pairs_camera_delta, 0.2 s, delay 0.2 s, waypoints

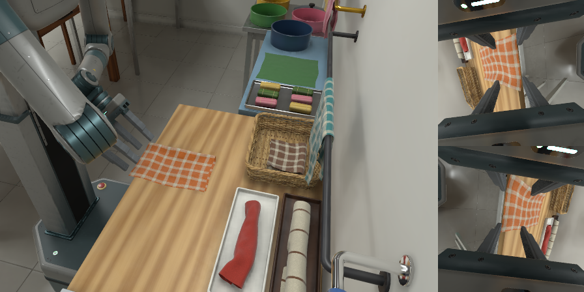R -281 52 1066, 69 62 38, 69 -41 -59, 52. L -253 -17 1140, 66 68 30, -69 41 60, 61. Base. Camera 1616, 3 -74 -67

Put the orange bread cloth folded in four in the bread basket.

R: position x=-2 y=+19 z=+19 rotation rx=+0.1 ry=+0.0 rz=+0.0 | L: position x=-1 y=+18 z=+20 rotation rx=-0.1 ry=-0.1 rz=+0.5 | base forward=+0 left=-1 turn_left=+0.0
